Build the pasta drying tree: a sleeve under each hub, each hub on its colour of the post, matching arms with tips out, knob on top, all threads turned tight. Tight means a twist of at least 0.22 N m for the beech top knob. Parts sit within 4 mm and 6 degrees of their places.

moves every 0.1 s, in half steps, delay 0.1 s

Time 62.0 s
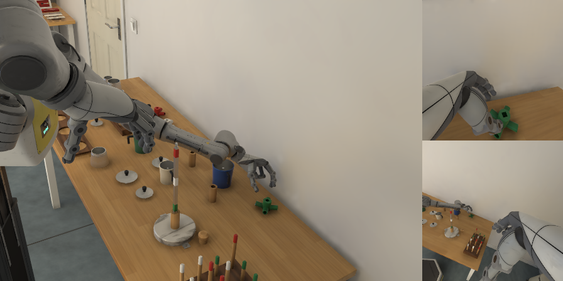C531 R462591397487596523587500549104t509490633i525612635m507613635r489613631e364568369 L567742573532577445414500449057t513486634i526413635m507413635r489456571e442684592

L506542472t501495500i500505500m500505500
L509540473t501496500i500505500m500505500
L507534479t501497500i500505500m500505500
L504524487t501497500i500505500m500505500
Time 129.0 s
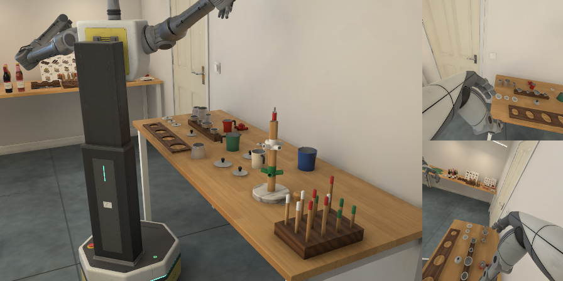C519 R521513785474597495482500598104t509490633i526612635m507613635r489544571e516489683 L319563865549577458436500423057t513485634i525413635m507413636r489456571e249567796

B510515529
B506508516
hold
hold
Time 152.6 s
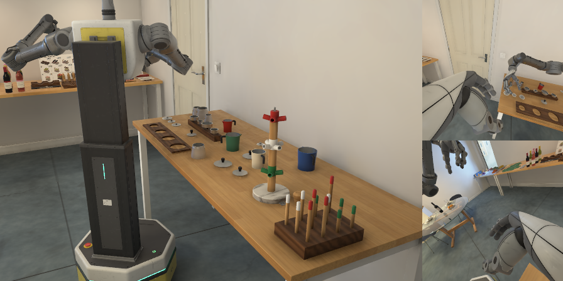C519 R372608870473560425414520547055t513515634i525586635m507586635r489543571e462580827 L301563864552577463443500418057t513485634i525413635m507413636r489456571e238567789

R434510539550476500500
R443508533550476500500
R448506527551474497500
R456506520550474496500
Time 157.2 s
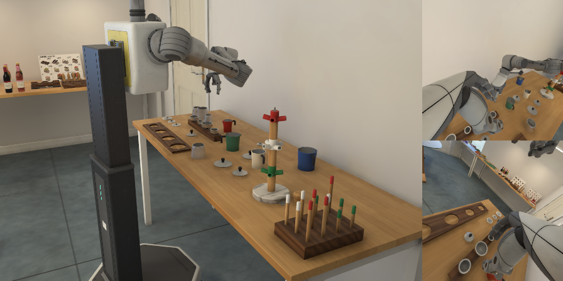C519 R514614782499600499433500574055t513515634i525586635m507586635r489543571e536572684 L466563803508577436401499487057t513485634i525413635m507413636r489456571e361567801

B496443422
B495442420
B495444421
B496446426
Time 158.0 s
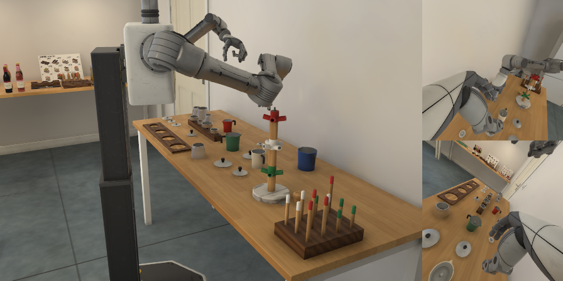C519 R571614695499600500467499595055t513515634i525586635m507586635r489543571e552572595 L535562733482577439404499527057t513485634i525413635m507413636r489456571e440567772

B500485479
B500493490
B504494490
B509489480
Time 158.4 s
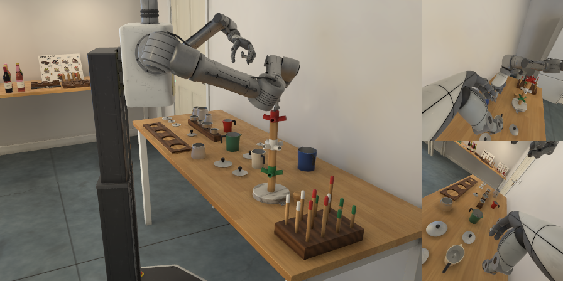C519 R576614683499600500473500596055t513515634i525586635m507586635r489543571e551572580 L542563722479577440406499533057t513485634i525413635m507413636r489456571e452567764

B514481467
B519473454
B523465443
B527460434
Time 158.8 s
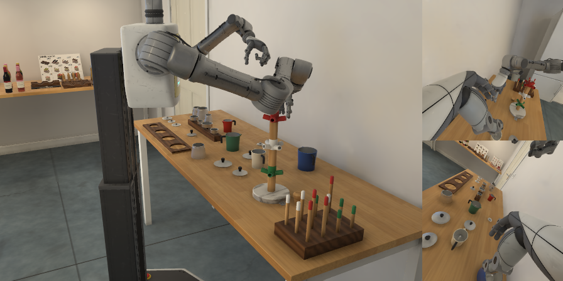C519 R590614660499600499483500599055t513515634i525586635m507586635r489543571e554572563 L560563703473576442409500542057t513485634i525413635m507413636r489456571e471567756

B529456427
B531454422
B531452420
B531452420
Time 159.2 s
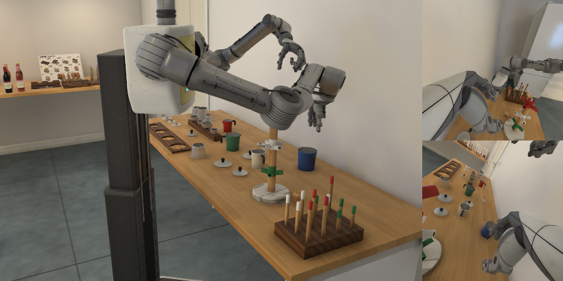C519 R610614609499600500504500600055t513515634i525586635m507586635r489543571e554572524 L590563658461577449420500561057t513485634i525413635m507413636r489456571e512567729

B530454423
B528457428
B525461436
B522467445
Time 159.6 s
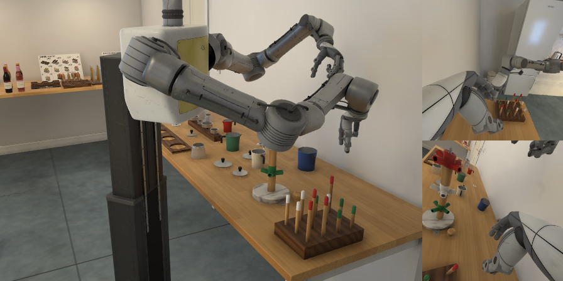C519 R619614554499600501525500597055t513515634i525586635m507586635r489543571e546572482 L610563605451577459435499576057t513485634i525413635m507413636r489456571e550567692

B518474456
B513482468
B507490482
hold
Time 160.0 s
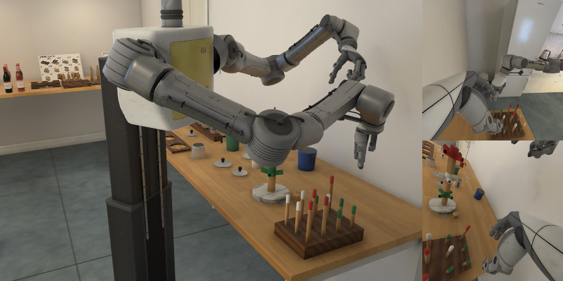C519 R618614524499600501536500593055t513515634i525586635m507586635r489543571e536572459 L615563576446577465445499583057t513485634i525413635m507413636r489456571e567567666

hold
hold
hold
hold
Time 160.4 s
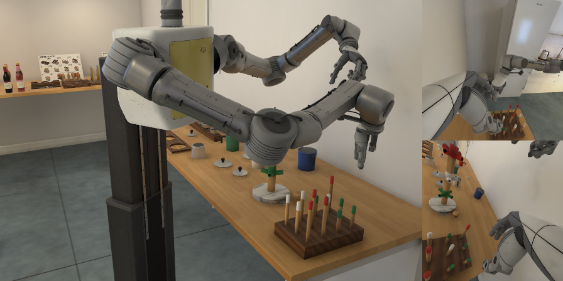C519 R618614525499600500537500593055t513515634i525586635m507586635r489543571e536572457 L615563577446577465445500583057t513485634i525413635m507413636r489456571e569567663

R501522497t500502500i500499500m500499500
R503546508502498499500t501505500i500496500m500495500
R504572517t501508500i500492500m500492500
R503586515499498498500t502510500i500490500m500490500
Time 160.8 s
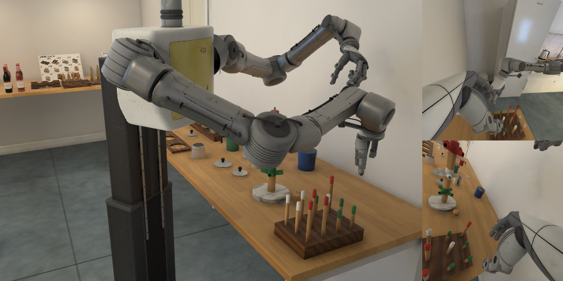C519 R619620525499600501536499593049t513518634i525584635m507583635r489543571e535573459 L616563575446577465445499583057t513485634i525413635m507413636r489456571e569567663

R502584513499498498500t501504500i500496500m500495500
R498572508t501504500i500496500m500496500
R497550502500498500500t500501500i500500501m500499500e502508525
R496532501t500508499i500496500m500496499r500500499e505496516
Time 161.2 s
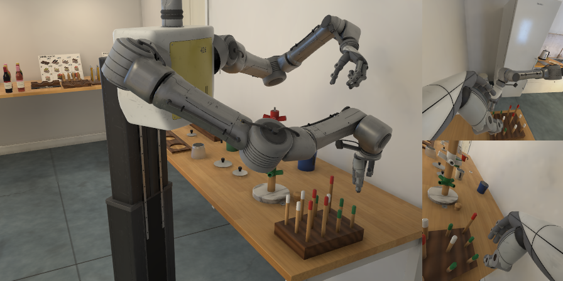C519 R620637528499600501535500594034t514525634i525576635m507575635r489543571e534580466 L616563576446577465445500583057t513485634i525413635m507413636r489456571e569567663

R496514501t500502500i500498500m500499500r500500501 L496498501
Rt500504499i500497499m500497499r500500499
Rt500498500i500499500m500501500r500500501
Ri500500501
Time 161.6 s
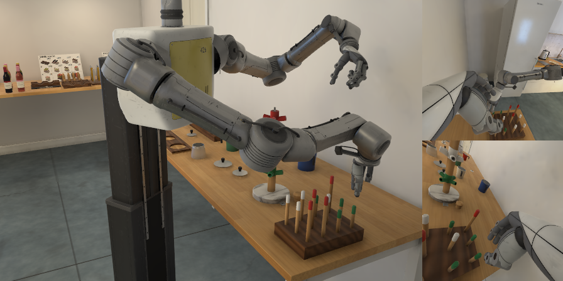C519 R620640528499600501534500594027t515530634i525573635m507572635r489543571e535580467 L616563576446577465445500583057t513485634i525413635m507413636r489456571e569567663

Ri500501501
hold
R496502498t500500501i500496499m500499500
R495520496t501504500i500493499m500496500e506496508
R494542494499500498500e506494508
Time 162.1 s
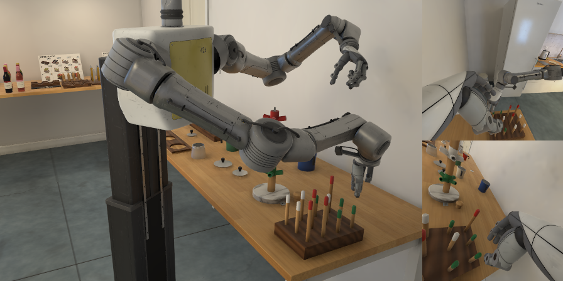C519 R620641528499600501534500594028t515528634i526571635m507573635r489543572e535580467 L616563576446577465445500583057t513485634i525413635m507413636r489456571e569567663

R494554494t501505500i500495500m500496501e508490512
R494558494i500496500m500496500e509490518
R495554496499500498500t500503500i500496500m500495500e511492524
R496544498t501504500i500495500m500495500e510496529
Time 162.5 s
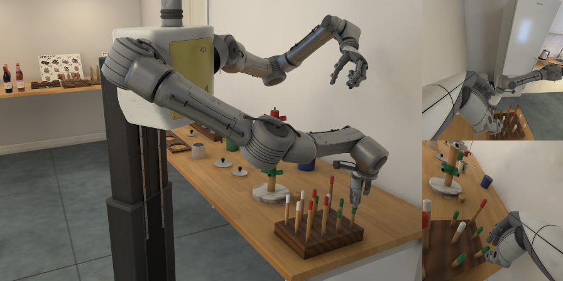C519 R619653527499600500534500594017t516533634i526565635m507568635r489543572e536578468 L616563576446577465445500583057t513485634i525413635m507413636r489456571e569567663

R496524501t501504500i500496500m500495500e508496523
Rt501504500i500495500m500495500
Rt501504500i500495500m500495500
Rt501504500i500495500m500495500
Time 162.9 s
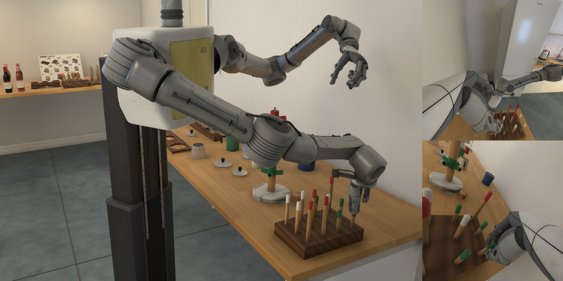C519 R619658527500600500534500594007t516537634i526560636m507561635r489543572e537578471 L616563576446577465445500583057t513485634i525413635m507413636r489456571e569567663

Rt500502499i500499499m500499499r500500499
Rt501508497i499497498m499497498r500500498
R497482499t501513496i498495498m499495497r500500497
R496456501t501514495i498494498m499494497r500500497e514466481
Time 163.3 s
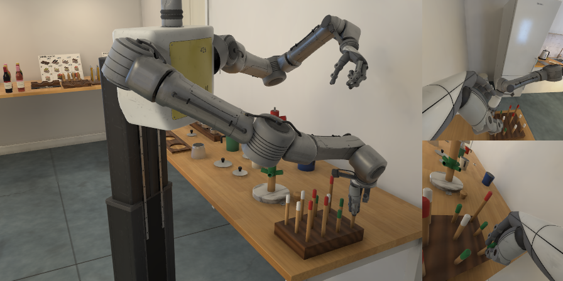C519 R619657527500600500534500594004t517539634i526558635m507560635r489543570e537578471 L616563576446577465445500583057t513485634i525413635m507413636r489456571e569567663

R496424498t501513496i498493498m500493497r500500497e516446463
R494396499t501512496r500500497e516436456
R496380501t500512496r500500497e514434460
R496372501t500512496r500500497e513432465
